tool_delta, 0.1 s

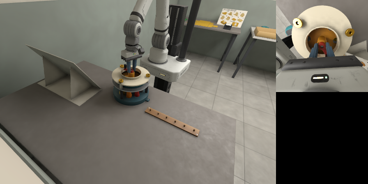R -20 397 692, -1 100 0, -78 0 -62, 27. Base. Camera 578, 3 63 77, 100 -5 0

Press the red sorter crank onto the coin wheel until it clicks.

R500499500500500500512
